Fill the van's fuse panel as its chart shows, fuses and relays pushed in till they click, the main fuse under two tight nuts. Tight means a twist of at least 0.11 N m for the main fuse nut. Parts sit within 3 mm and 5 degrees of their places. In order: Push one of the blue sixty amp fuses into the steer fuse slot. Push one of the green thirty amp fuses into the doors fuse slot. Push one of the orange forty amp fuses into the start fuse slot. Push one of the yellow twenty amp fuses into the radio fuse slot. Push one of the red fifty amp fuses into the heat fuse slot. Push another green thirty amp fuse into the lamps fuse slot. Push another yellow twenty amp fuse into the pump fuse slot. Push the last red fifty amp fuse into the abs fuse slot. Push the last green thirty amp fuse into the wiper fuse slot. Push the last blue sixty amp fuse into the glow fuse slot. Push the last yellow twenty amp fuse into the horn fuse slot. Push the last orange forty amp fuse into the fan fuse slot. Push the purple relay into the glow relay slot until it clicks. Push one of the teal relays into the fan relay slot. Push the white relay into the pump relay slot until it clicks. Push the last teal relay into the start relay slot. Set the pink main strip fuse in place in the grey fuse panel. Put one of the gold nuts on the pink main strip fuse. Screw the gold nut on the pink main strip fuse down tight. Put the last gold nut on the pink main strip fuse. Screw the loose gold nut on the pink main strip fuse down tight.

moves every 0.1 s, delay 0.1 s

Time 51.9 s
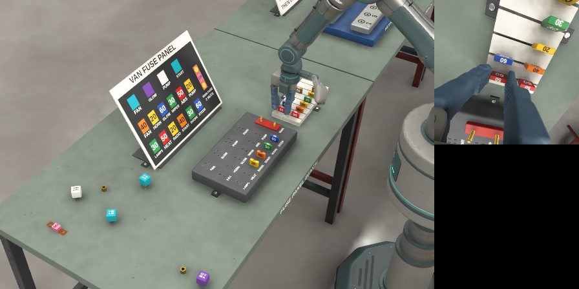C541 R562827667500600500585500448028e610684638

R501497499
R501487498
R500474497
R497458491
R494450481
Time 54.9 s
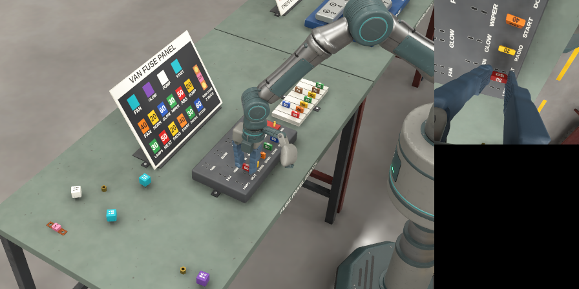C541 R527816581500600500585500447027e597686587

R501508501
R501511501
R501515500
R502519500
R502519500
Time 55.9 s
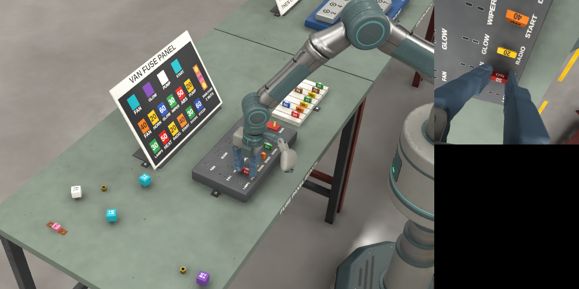C541 R527821581500600500585500447027e595689587

hold
hold
R502498500500500500510
R502498500500500500506
hold
hold
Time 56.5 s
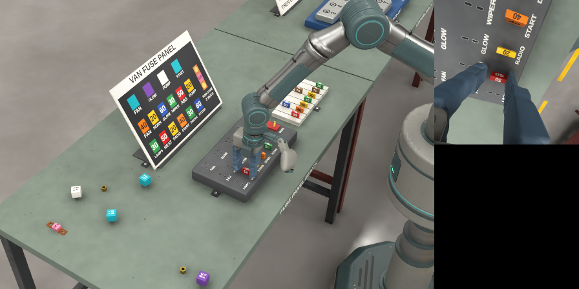C541 R527821581500600500585500447037e595688587

R502492501
R503481501
R510473511
R520474529
R529482547
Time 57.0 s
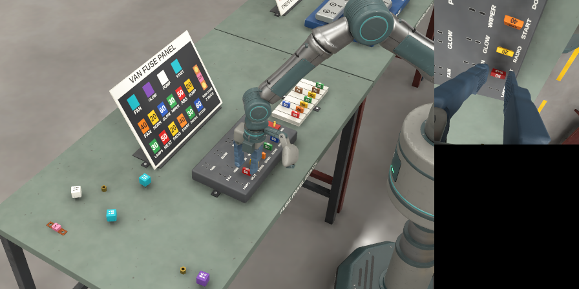C541 R528815582500600500585501447033e598684588

R534490556
R536497559
R537499560
R536499561
R536499561
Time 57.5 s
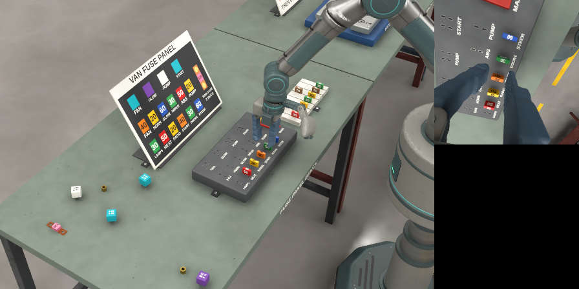C541 R546810611499600499585500447033e609672605

R536499560
R536499560501500499500
R536499560
R536500560
R536499560
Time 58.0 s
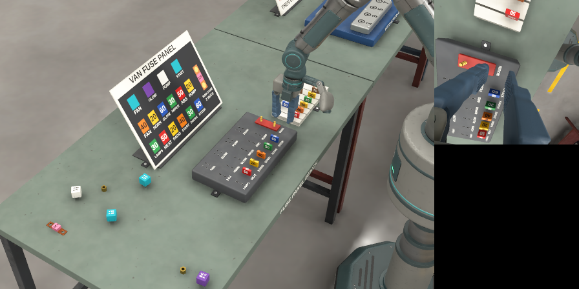C541 R562810638499600499585500448033e616669618

R536499560
R536499560
R536499560
R536499560
R535499560
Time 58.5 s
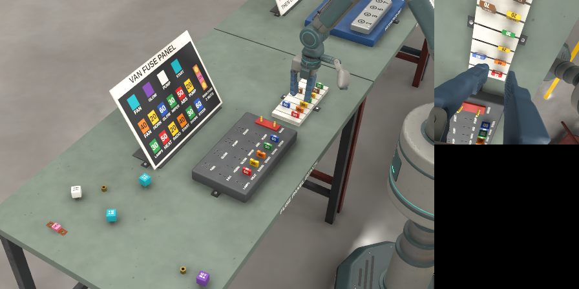C541 R582810671499600499585500448033e628669637

R536500559
R535500559
R532506553
R524518542
R515525526
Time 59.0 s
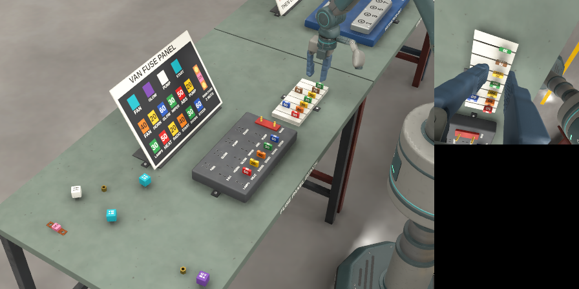C541 R598812699499600499585500448033e636674653

R506524511
R502516502
hold
hold
hold
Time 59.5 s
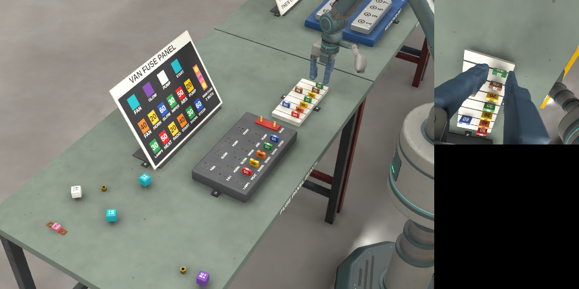C541 R601821703500600500585500447033e634679657

hold
R500502498500501500500
R501506497
R501512497
R501515498
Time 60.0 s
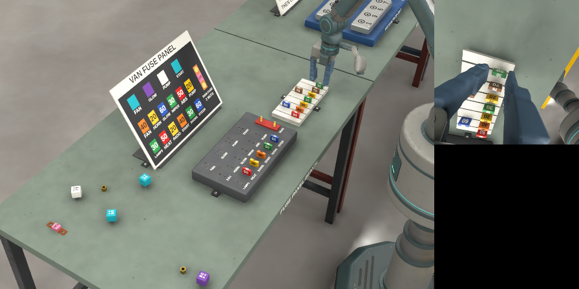C541 R601823703500600500585500447033e633680658

R500513499
R500506499501500500466
R501501499
R501499499
hold
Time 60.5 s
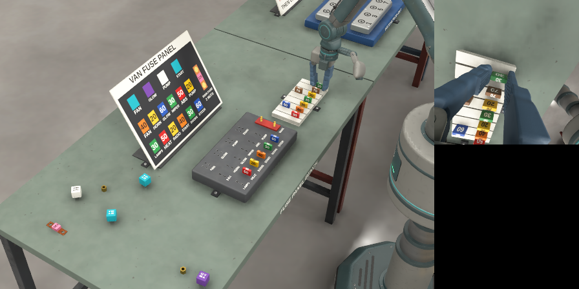C541 R601827703500600500585500447028e632683660

hold
hold
R501497499
R501486499
R500473497
R495456490
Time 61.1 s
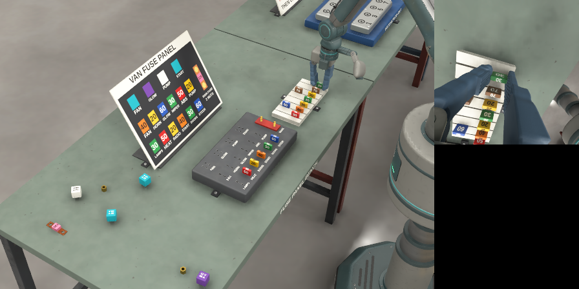C541 R601826703500600500585500447027e633682659

R489448479
R479457463
R471476448
R465492440499500500500
R463497439
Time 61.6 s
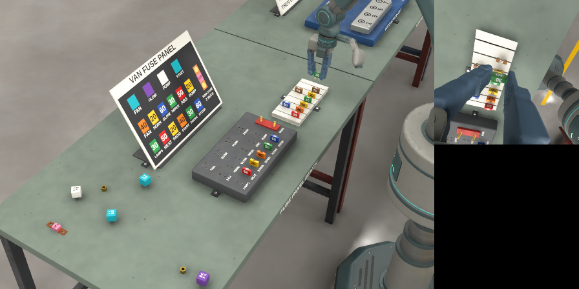C541 R592807687500600501585500447027e632668641

R464499438
R464499438
R464499437
R463499438
R463499438
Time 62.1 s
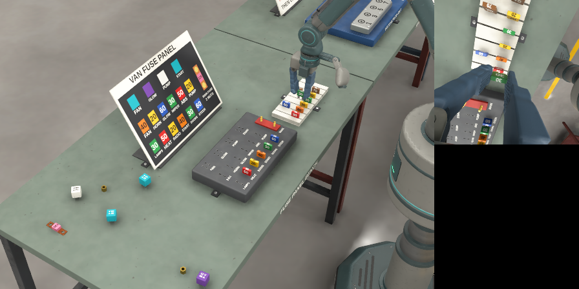C541 R575807660501600501584500446027e625666628

R464500438
R464500438
R464500438
R463499438
R463500438
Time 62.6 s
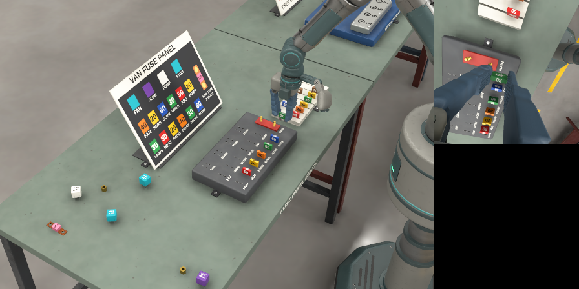C541 R555806627501600501584500446027e613669609

R463500438
R464499439
R464499439
R463499439
R463500439
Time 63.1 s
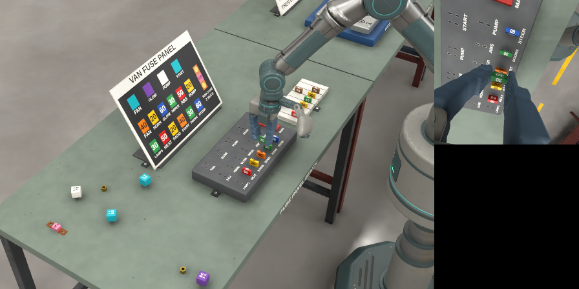C541 R538806599501600501584500446027e606674597

R464501441
R471509450
R478518462
R488523480
R495520493
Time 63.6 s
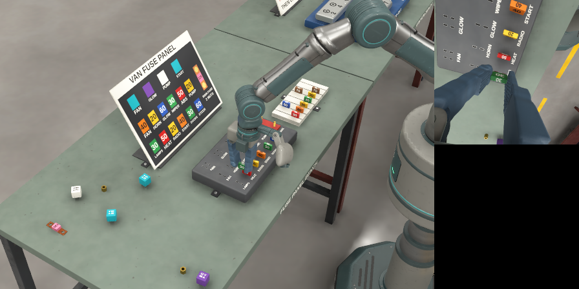C541 R521811572501600501585500447027e595689582

R501512501
hold
hold
hold
hold
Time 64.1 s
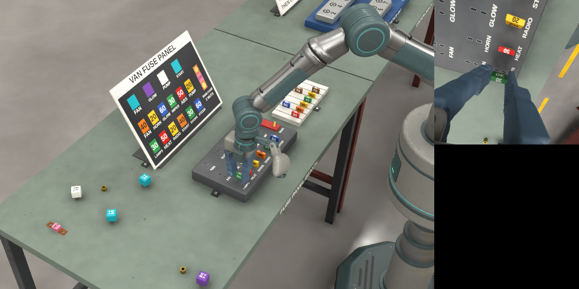C541 R521816571500600500585500447027e594690582

hold
hold
R501498502
hold
R502498502
R502499501
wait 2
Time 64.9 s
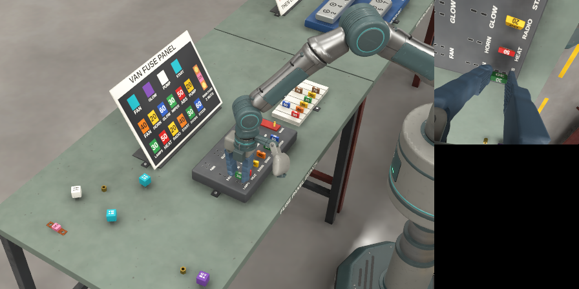C541 R521816571500600500585500447027e594690582

R501500500
R501501500
R501504500
R501505501
R502509501
R501513501
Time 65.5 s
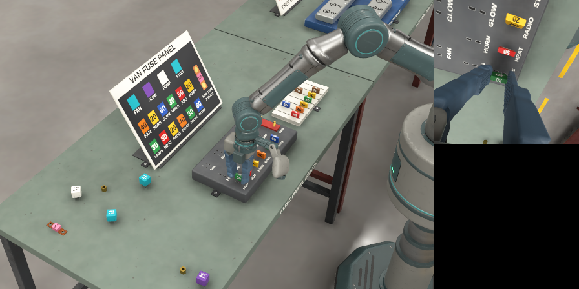C541 R521818571500600500585500447027e593692582

R501518501
R501519501
R501517501
R501515501
R502508501
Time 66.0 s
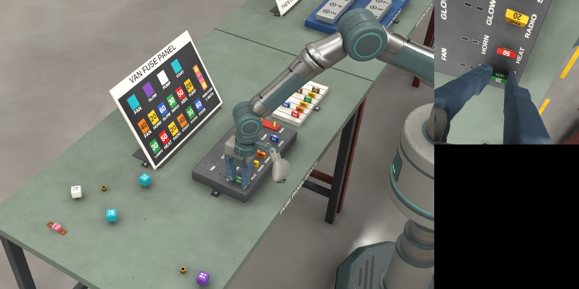C541 R521821571499600500585501447027e592694582

R502500500
R502498500
hold
hold
R502498501499499500510
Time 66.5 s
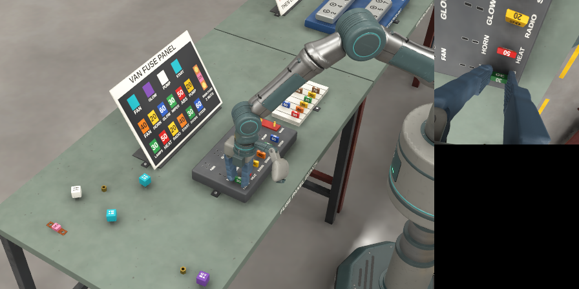C541 R521821571500600501585500447027e593693582

R502498501500499500506
R502498501500500500500
hold
R502492501
R503482500
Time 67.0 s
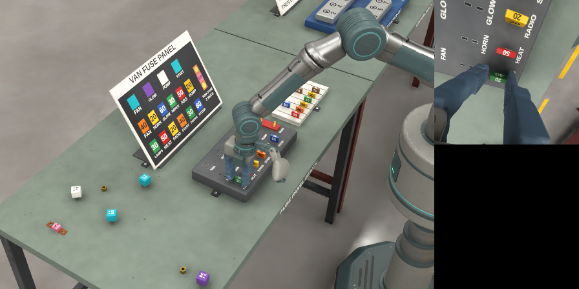C541 R521821571500600500585500447033e593693582

R509474509
R519473526
R528479544
R532489554
R535497557500500500500
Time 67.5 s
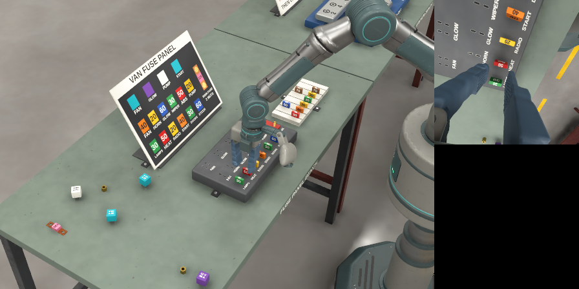C541 R527811580500600500585500447033e599683587

R535499558
R536499558
R536499559
R535499559
R535499559
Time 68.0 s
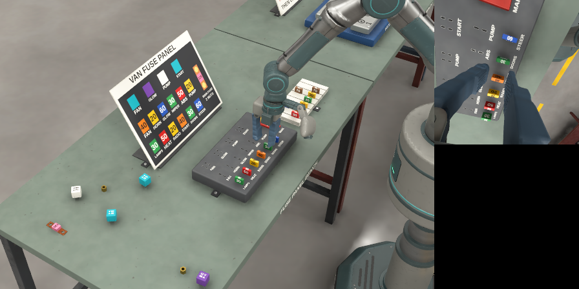C541 R544810608499600499585500447033e608673602

R535499558
R535499558
R535499558
R535499558
R535499558
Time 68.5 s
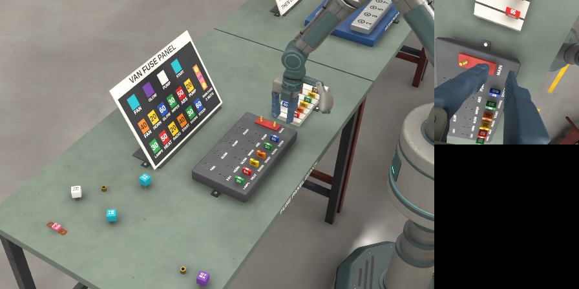C541 R563810640499600499585500447033e618669621

R535499558
R535499558
R535499558
R535499558
R534500558
